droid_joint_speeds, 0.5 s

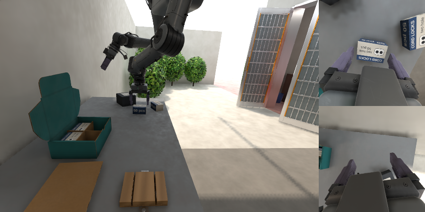R joints -25 24 -11 127 -12 -66 34, 374 -228 275, 52 3 -85, 5 -100 0, 94. L joints 15 10 -80 80 -41 -59 12, 169 -67 70, -4 -13 -99, -95 30 0, 94. Torso joints 680. Base. Camera 360 835 362, -32 -89 -32, -94 33 5

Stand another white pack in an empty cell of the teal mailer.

[0.00, 0.00, 0.00, 0.00, 0.00, 0.00, 0.00, 0.00, 0.02, -0.04, -0.08, -0.14, 0.13, 0.10, -0.08, 0.14, 0.000, 0.000, 0.000, 0.000]
